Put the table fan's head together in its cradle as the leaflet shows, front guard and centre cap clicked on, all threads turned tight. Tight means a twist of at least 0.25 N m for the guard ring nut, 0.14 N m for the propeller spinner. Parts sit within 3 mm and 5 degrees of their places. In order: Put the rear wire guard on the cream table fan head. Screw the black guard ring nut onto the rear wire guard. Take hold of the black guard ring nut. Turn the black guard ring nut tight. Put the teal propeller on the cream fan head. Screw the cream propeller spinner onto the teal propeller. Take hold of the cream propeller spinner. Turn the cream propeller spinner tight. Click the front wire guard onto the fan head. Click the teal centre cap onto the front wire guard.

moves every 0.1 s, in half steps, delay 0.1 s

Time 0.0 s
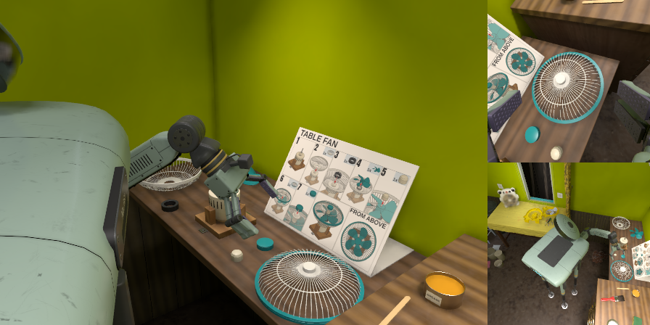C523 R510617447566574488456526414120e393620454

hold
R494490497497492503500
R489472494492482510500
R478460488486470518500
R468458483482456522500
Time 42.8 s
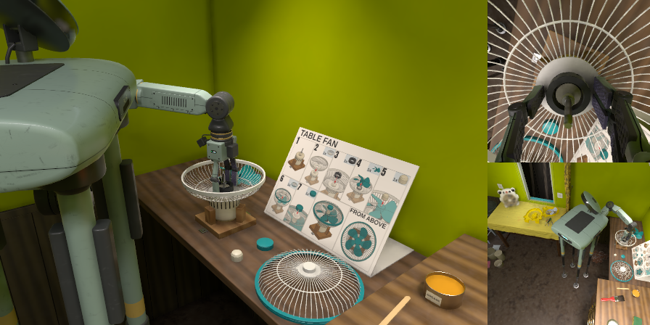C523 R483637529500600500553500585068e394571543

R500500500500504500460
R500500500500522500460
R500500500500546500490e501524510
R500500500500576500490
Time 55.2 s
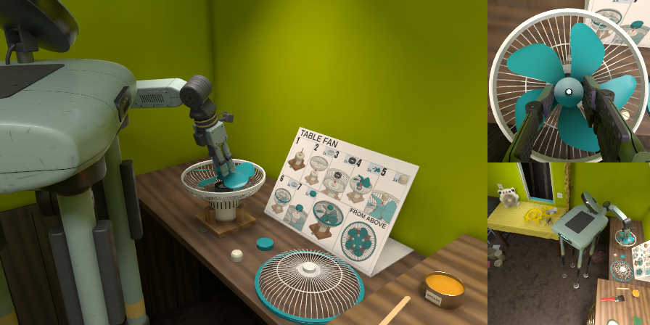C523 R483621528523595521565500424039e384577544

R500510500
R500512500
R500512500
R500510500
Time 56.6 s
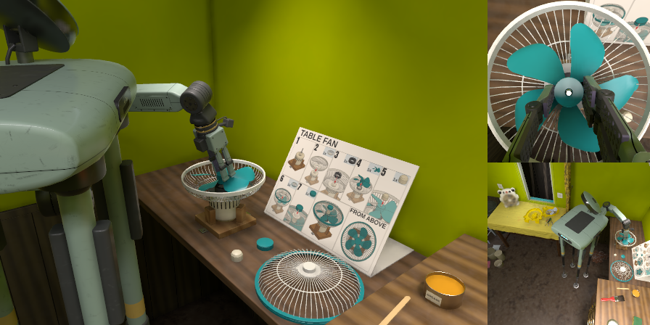C523 R483625528523595521565500424039e383578545

hold
hold
R500496497
R496478490500502500500
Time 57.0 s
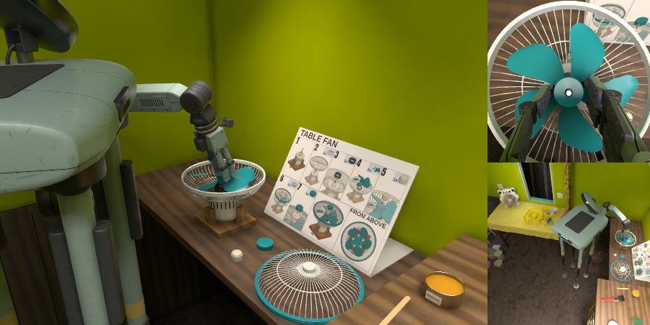C523 R483625528523595521565500424053e383578545

R493460474500504500500
R496460445500510500500
R503470414499518501500
R509484400499522501500
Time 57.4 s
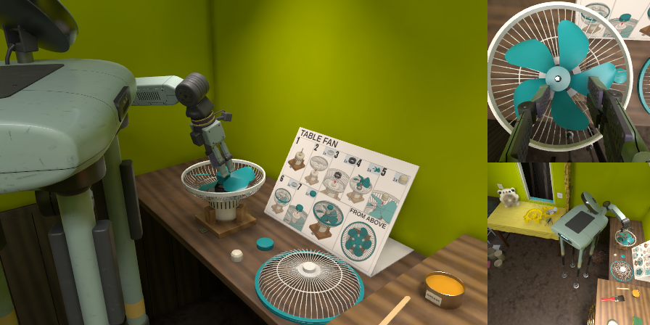C523 R482618520525595519561500421053e384575544

R511492396499526501500e552486498
R511502396499528501500e559498503
R512512394499530499500e577524508
R515524397499530499500e582528507
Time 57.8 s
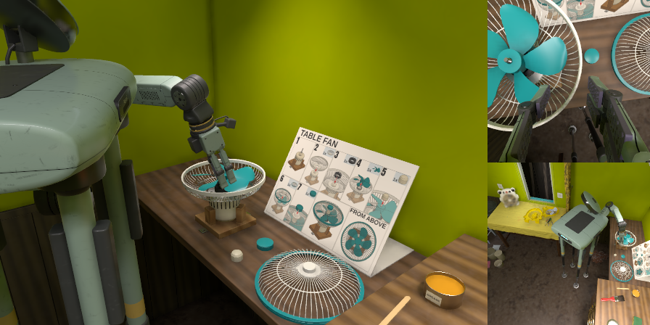C523 R484617497527595514545501411053e395571543

R513538404499528499500e575518499
R511560423499524499500e558516499
R510578445499522499500e544528504
R505584479499516499500e519540509
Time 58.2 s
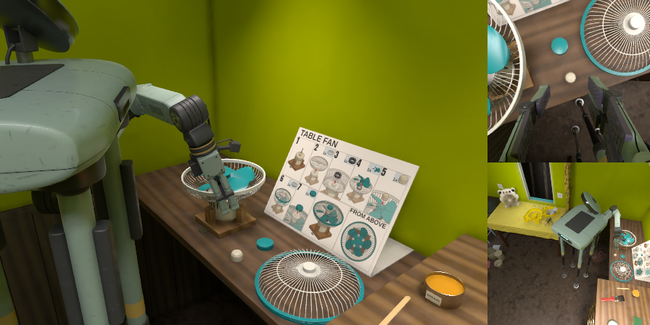C523 R487627479530595509526500404053e411575544

R500580503
R496566514
R499548514
R500526508500502500500
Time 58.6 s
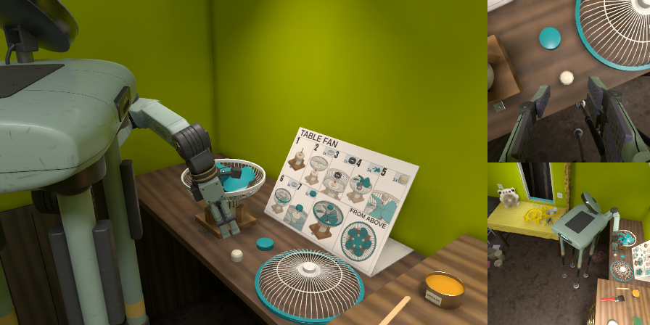C523 R487642479531595507522500402053e413583546

hold
hold
R500500500
R503504500500500503493
R511518503497500511500
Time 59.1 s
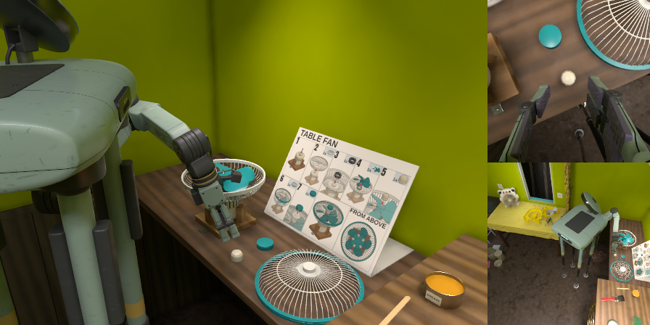C523 R487644479531595507521500402053e412584546

R519532507496500522500
R522542507493498531500
R522546504493498534500
R515554502494500529500
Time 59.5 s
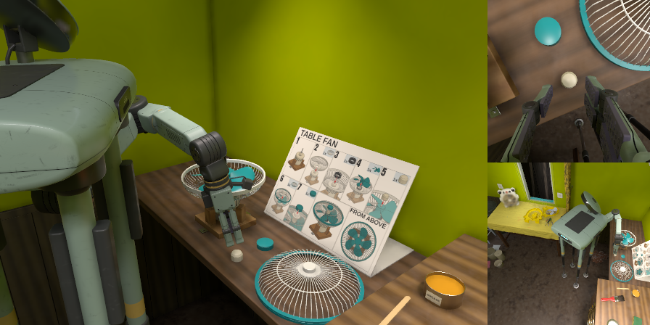C523 R491650481517598503521500402046e420587545

R507558502496500522500
R503552500498500513500
R500538500
R500522500
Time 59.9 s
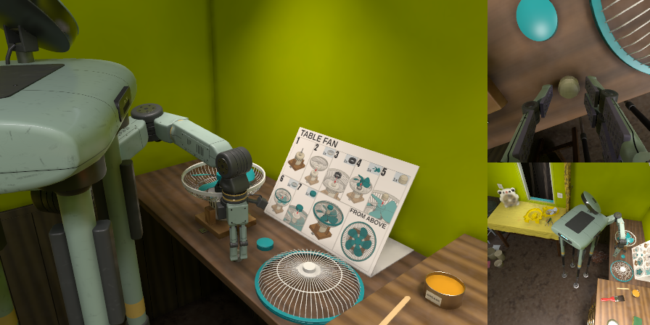C523 R493662481500600500521500402046e428592544

R500508500
hold
hold
R500500500500500500460
R500500500500500500460
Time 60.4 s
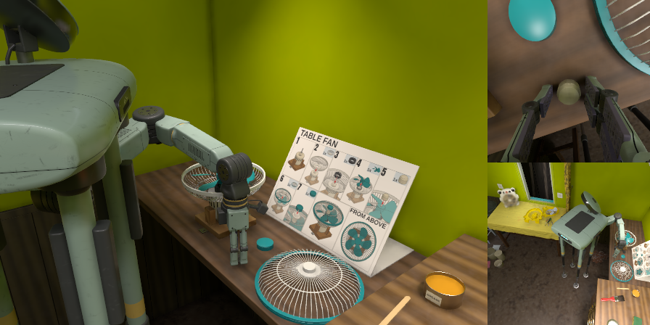C523 R493665481500600500521500402046e429593544

R500500500500500500460
R500500500500500500460
hold
hold
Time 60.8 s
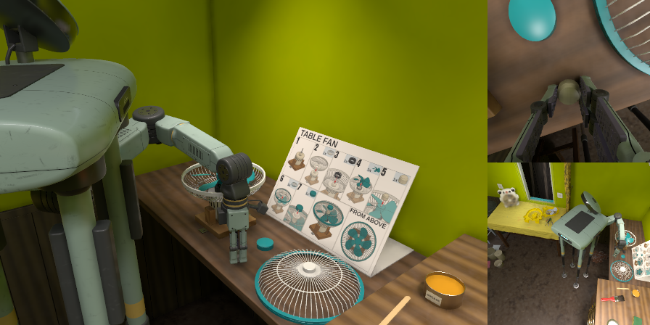C523 R493665481500600500521500402030e429593544

hold
hold
R500484500
R500458500
